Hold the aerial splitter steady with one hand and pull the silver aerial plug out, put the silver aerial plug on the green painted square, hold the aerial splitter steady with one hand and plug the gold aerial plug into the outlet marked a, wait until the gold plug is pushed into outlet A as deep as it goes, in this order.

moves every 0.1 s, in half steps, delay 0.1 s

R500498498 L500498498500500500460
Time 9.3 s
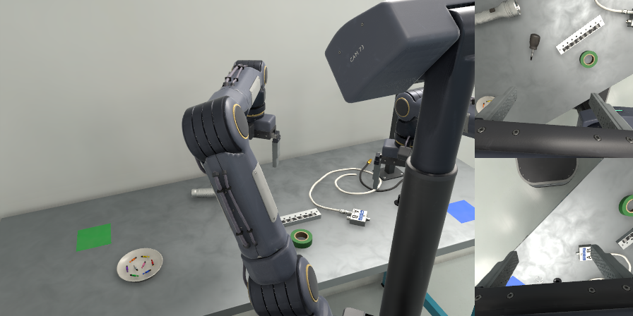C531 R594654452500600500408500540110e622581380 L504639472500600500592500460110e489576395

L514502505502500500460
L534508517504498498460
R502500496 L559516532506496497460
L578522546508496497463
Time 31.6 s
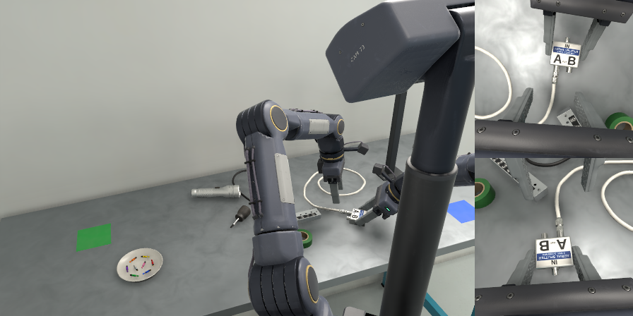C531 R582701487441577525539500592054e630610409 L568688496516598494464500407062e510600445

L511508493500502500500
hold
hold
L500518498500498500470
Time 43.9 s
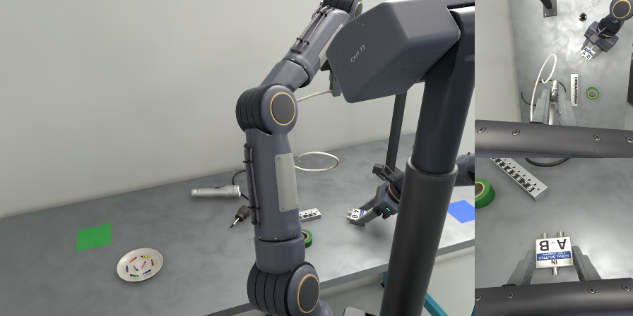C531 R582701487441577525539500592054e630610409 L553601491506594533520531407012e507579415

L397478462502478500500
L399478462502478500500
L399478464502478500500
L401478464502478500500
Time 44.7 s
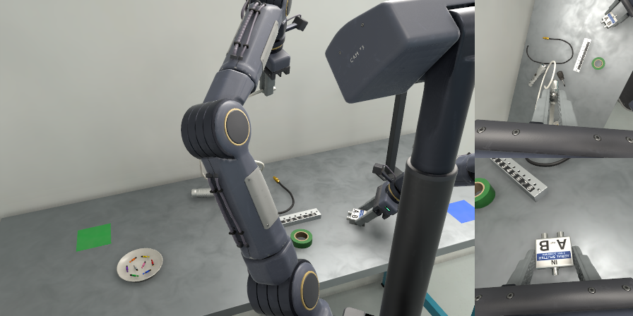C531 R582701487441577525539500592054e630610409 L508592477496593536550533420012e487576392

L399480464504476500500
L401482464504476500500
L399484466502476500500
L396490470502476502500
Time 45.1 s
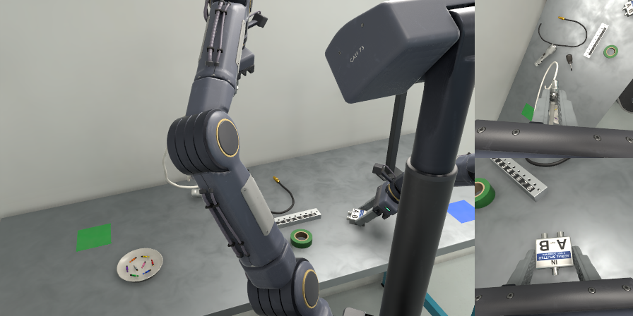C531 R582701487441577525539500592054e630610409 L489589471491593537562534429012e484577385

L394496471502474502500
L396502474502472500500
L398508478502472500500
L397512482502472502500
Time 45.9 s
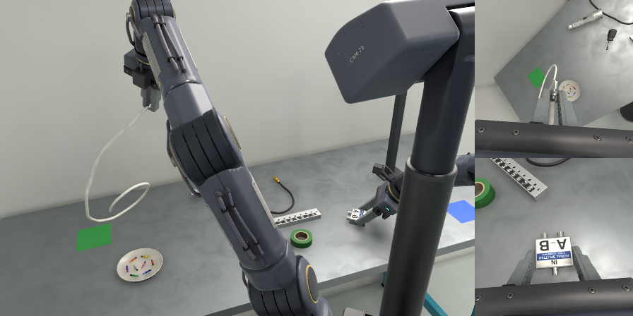C531 R582701487441577525539500592054e630610409 L443594463476592531586535462012e485576381

L400534494502470500500
L402536494502470500500
L402542494500468500500
L406546497500468500500
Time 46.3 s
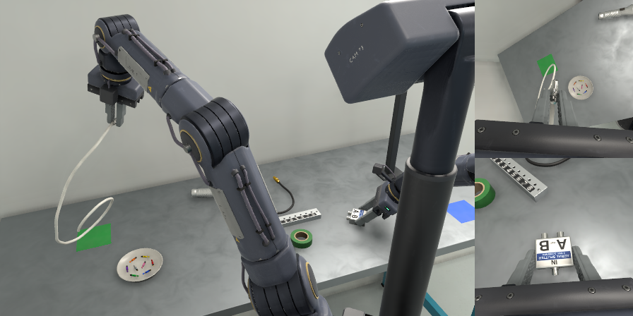C531 R582701487441577525539500592054e630610409 L421603462471592525593534483012e488576392

L411552501502472498500
L413562505502472496500
L423572508503474494500
L435580512503478492500
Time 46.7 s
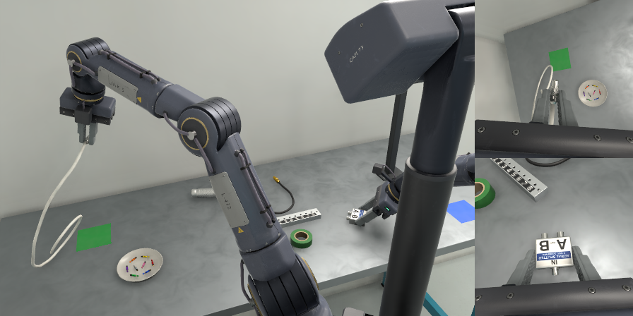C531 R582701487441577525539500592054e630610409 L401615464469593518595531504012e484582411

L446588515505482490500
L456594518505484490500
L468594519505486488500
L476596522507490489500
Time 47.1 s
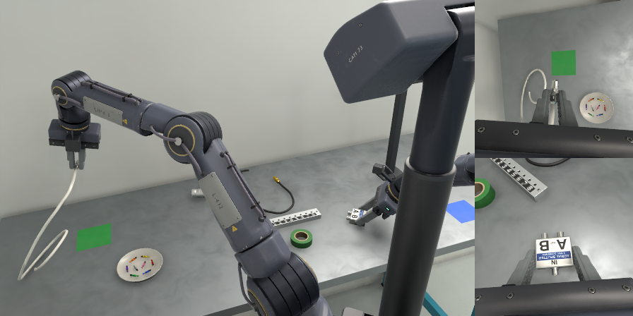C531 R582701487441577525539500592054e630610409 L389638468475595517596522519012e473595423

L480602524507492489500
L485602525507492487500
L485602525507492487500
L485598525509494489500
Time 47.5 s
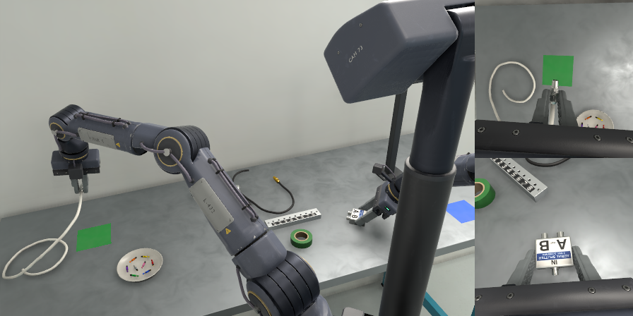C531 R582701487441577525539500592054e630610409 L386658474482596520596512525012e468602427

L485600525509494489500
L486600521507494489500
L488604517507496491500
L493602513505496494500
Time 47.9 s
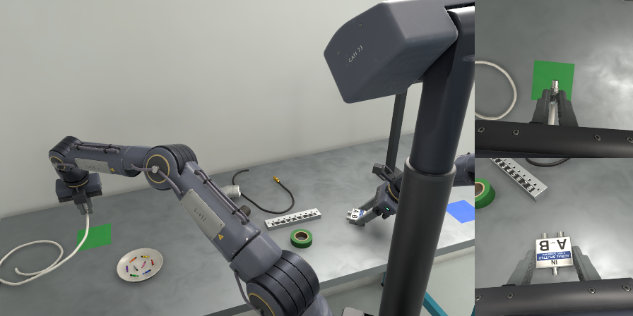C531 R582701487441577525539500592054e630610409 L382681479490596525595502530012e460614430

L497590506502498498500
L500572500502500500500
L502550496
L502528496
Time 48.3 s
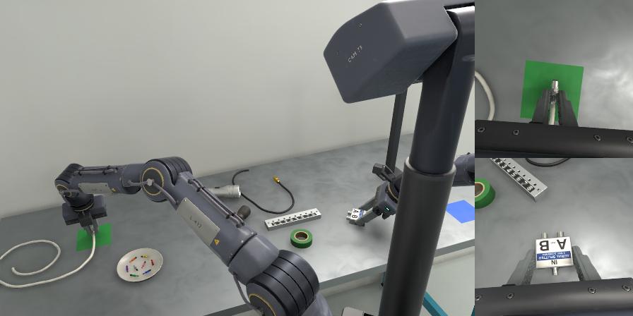C531 R582701487441577525539500592054e630610409 L382701481491596527595500531012e455624433

L500510498
L500502498
hold
hold
hold
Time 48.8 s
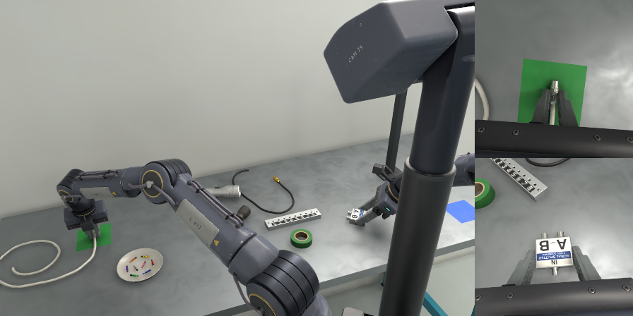C531 R582701487441577525539500592054e630610409 L382702481491596527595500531012e455625433

hold
L502498498500500500532
hold
hold
L500498496
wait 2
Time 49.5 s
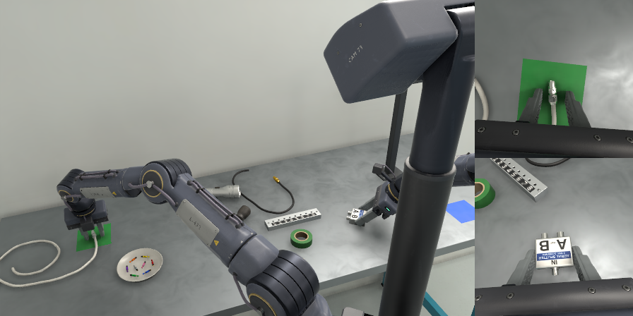C531 R582701487441577525539500592054e630610409 L382702481491596526595500531041e455625433

hold
L502478496
L503452494
L509424495
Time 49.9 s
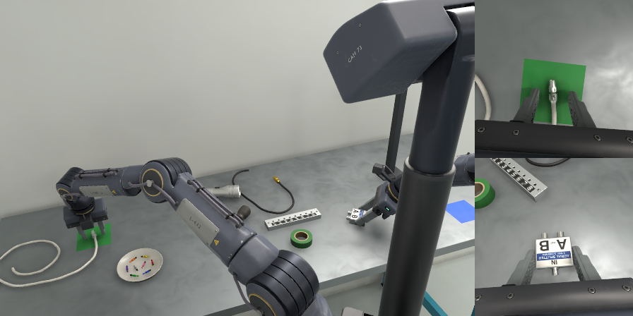C531 R582701487441577525539500592054e630610409 L382699480491596526595500531044e455624433

L518404498
L545416510
L576444528498498498500
L593470539e566448519
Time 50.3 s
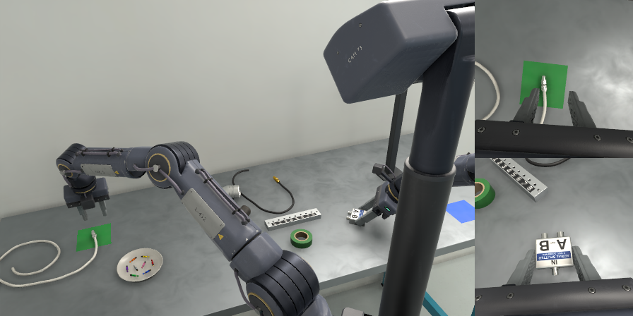C531 R582701487441577525539500592054e630610409 L389682482491596527595500531044e461613431

L598488542498498500500e566454519
L602498544496498500500
L602498544
L600498542498498498500
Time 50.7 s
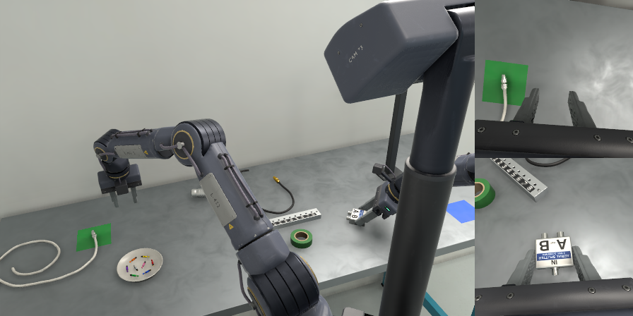C531 R582701487441577525539500592054e630610409 L410680492491597524594500533044e475602434

L600498542498498498500
L600498544
L602498544498498500500
L604498544
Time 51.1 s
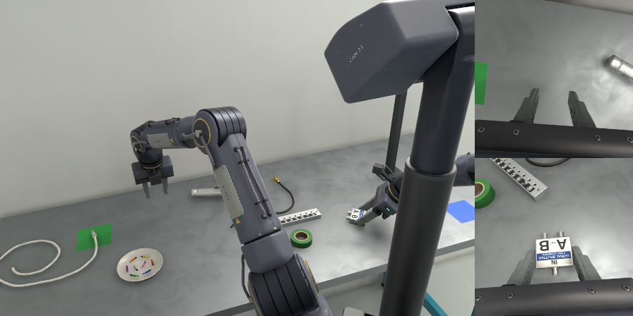C531 R582701487441577525539500592054e630610409 L435680503492597523594500534044e490595435

L600498544498498498500
L602498544496498498500
L600498544
L604498544e554506521
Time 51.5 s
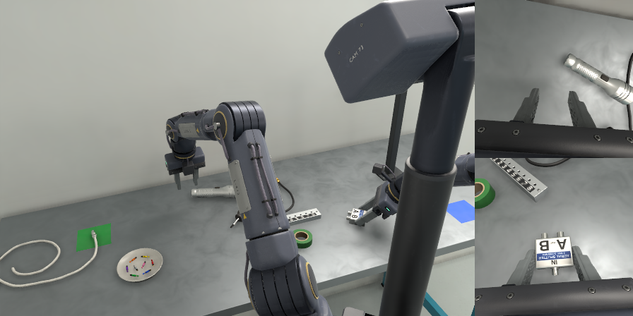C531 R582701487441577525539500592054e630610409 L454680511492597521593500536044e497594437

L602498544498498498500
L600496542
L600498542498498500500
L600498542498498500500
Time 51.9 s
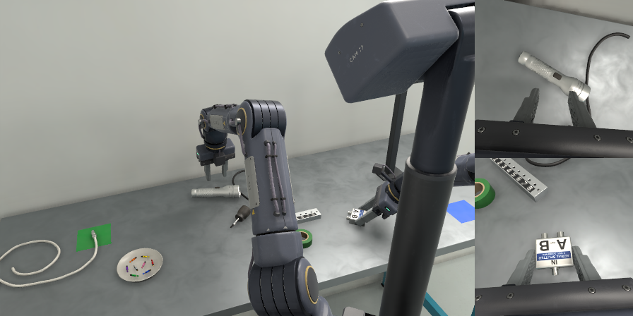C531 R582701487441577525539500592054e630610409 L479680522492598519593500537044e511597442

L602498546498498498500
L600498544
L600498542498498498500
L602498544
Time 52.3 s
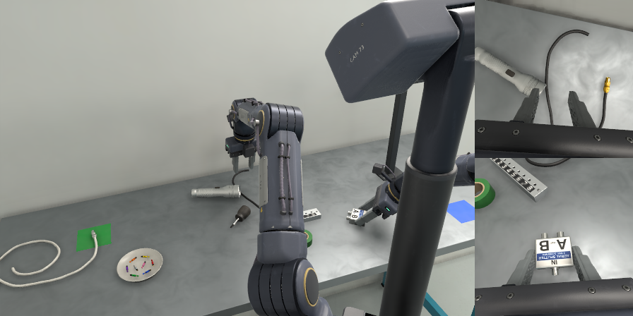C531 R582701487441577525539500592054e630610409 L499680531493598518592500538044e519601446

L600500544
L593516539500498500500
L581540534498498500500
L554552521
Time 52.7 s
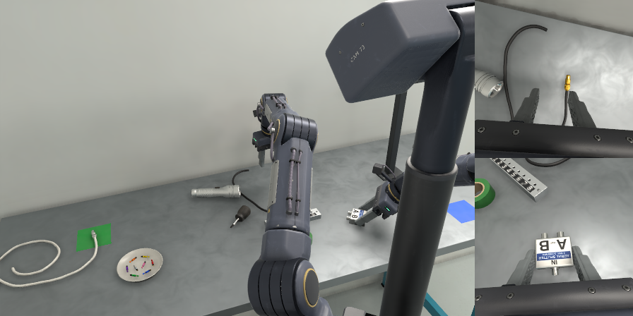C531 R582701487441577525539500592054e630610409 L520683540493598516592500540044e528611452

L521546508
L506530501
hold
L500500496
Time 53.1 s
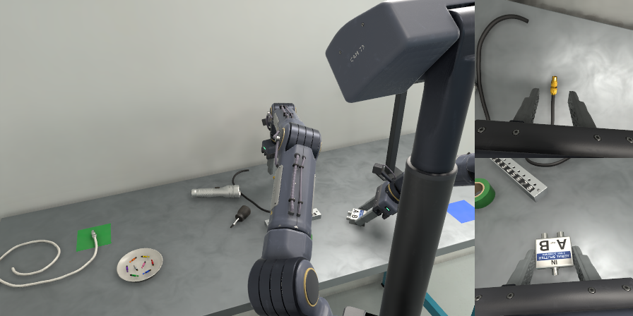C531 R582701487441577525539500592054e630610409 L525692543493598516592500540044e531619456

hold
L500498498500500500488
L500512498
L500530498500498498500
L502538496
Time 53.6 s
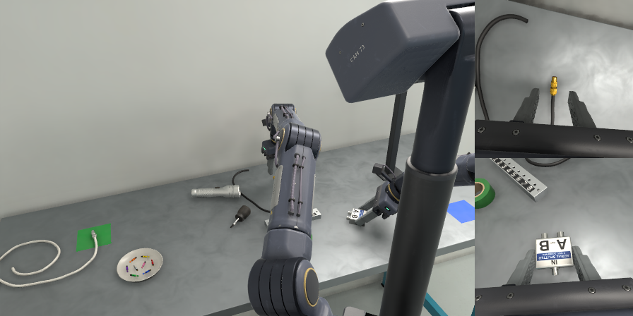C531 R582701487441577525539500592054e630610409 L525694543493599516592500540043e531621457

L502534498502498500500
L502528498
L500522496
L498512496
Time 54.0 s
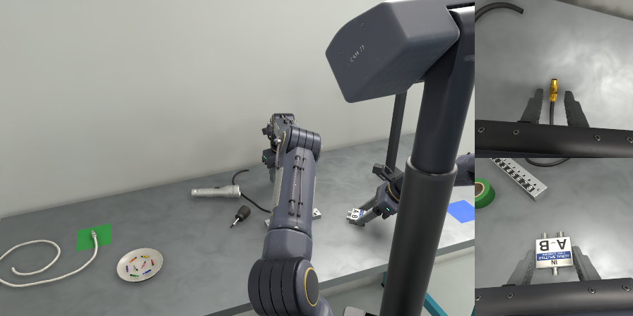C531 R582701487441577525539500592054e630610409 L525701543493598516591500541032e532622457

hold
L500498498
L500498498500500500468
hold
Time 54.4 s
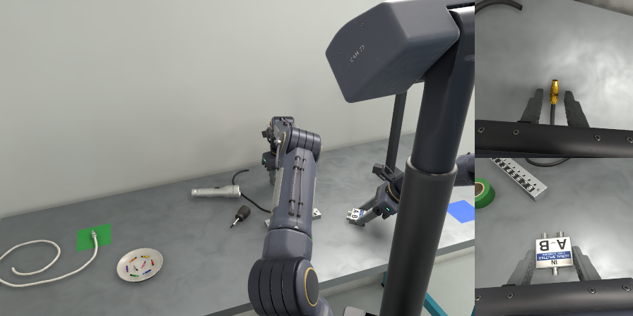C531 R582701487441577525539500592054e630610409 L525703543493598516591499541032e532623458

hold
hold
hold
hold
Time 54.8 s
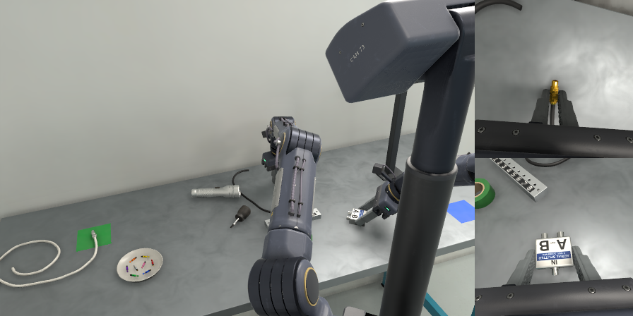C531 R582701487441577525539500592054e630610409 L525703543493598516591500541012e531623458

hold
hold
L516476498500502500500
L537456496500506500500
L567456491500516500500e533490487
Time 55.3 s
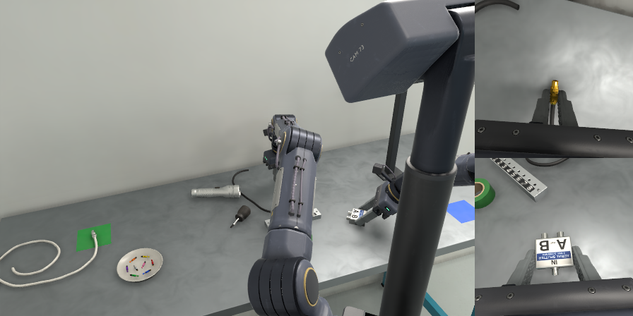C531 R582701487441577525539500592054e630610409 L529698543494598516592499539012e533621457

L592466487500528500500
L606472486500534500500
L604468484500540500500
L593458475500548500500
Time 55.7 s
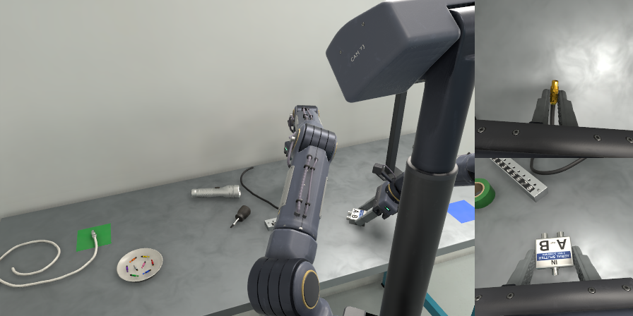C531 R582701487441577525539500592054e630610409 L547693540497598517598500519012e539620454

L580446466500556500500
L559434456500564500500
L531428451500568500500
L507424448500568500500
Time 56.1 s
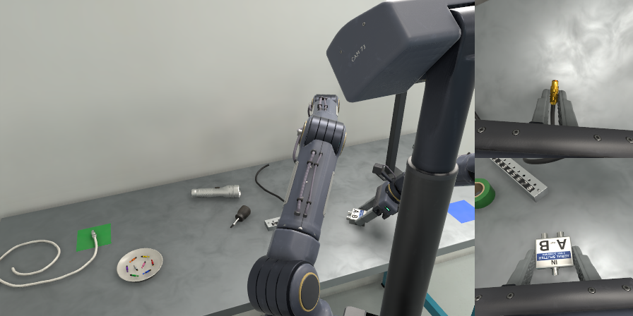C531 R582701487441577525539500592054e630610409 L563678531506598517595500469012e542608446

L495420445500568500500
L487418444500568500500
L485420444500568500500
L485422444500568500500
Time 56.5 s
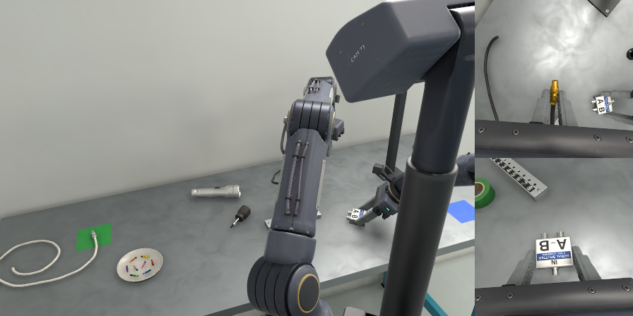C531 R582701487441577525539500592054e630610409 L561664521513598513572500431012e535597439

L485420444500570502500
L487428446498568502500e474476477
L489440447498568500500e478480480
L495472449500566500500
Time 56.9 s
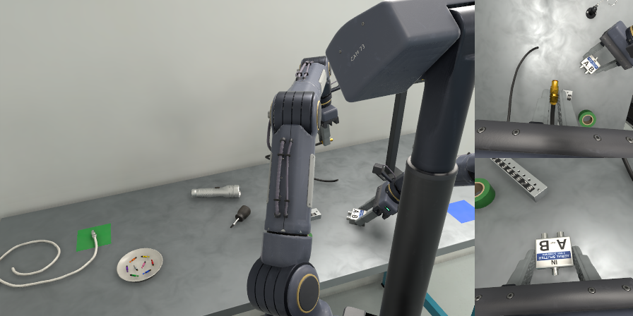C531 R582701487441577525539500592054e630610409 L558647510517598505528500404012e526589432

L501508452500564500500
L508552463500552500500
L513584475500536500500
L514598485502524500500
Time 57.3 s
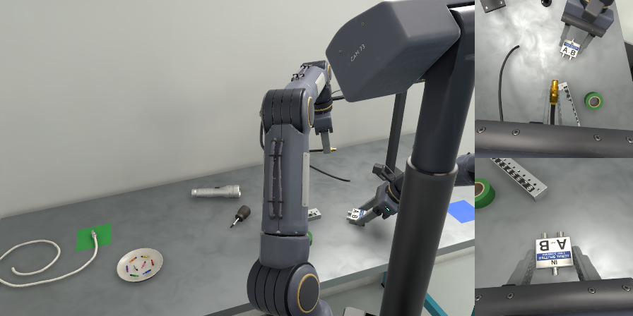C531 R582701487441577525539500592054e630610409 L559656501518598497483500402012e522586430

L513600489502518500500
L513602489500516500500
L515598489500516500500
L515600489502516500500
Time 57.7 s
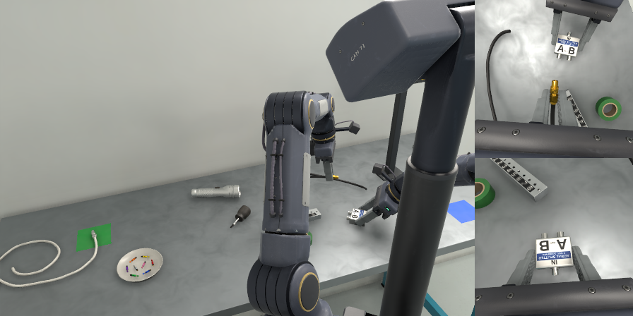C531 R582701487441577525539500592054e630610409 L561676499517598494471500404012e523589433

L515596489502514500500e525532531
L515580489500510500500
L517564490500506500500
L517550492
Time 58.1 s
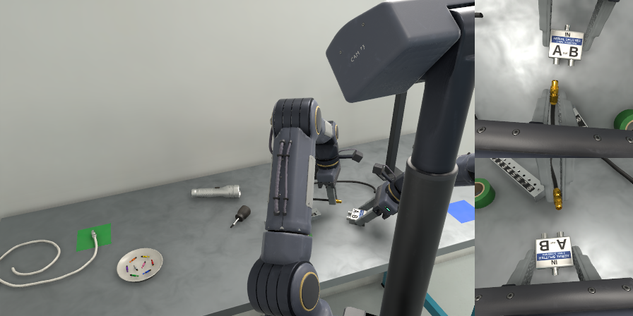C531 R582701487441577525539500592054e630610409 L565695497517598493462500408012e527595440

L515536493
L511520493
hold
hold
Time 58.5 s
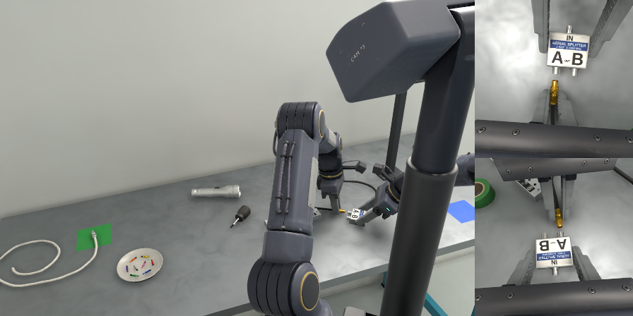C531 R582701487441577525539500592054e630610409 L568702496517598493462500408012e530599442

hold
L504498496502504500500
L509500495502506500500
L509500495
L509500495
